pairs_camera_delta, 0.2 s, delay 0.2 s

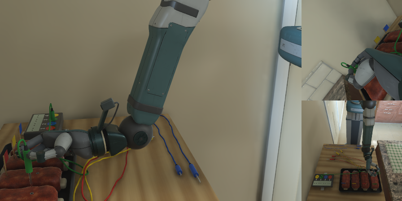R -242 111 643, -55 30 -78, -82 -5 56, 0, tips 19 37 105, 18 57 108, 6 45 63. Base. Camera 444, 0 -95 -32

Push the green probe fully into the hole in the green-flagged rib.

position x=+0 y=+7 z=+2 rotation rx=+1.2 ry=-0.4 rz=+1.1 thumb thumb_x=+3 thumb_y=+22 thumb_z=-15 index index_x=+5 index_y=-23 index_z=-17 middle middle_x=+0 middle_y=+0 middle_z=+1 | base forward=+0 left=+0 turn_left=+0.0
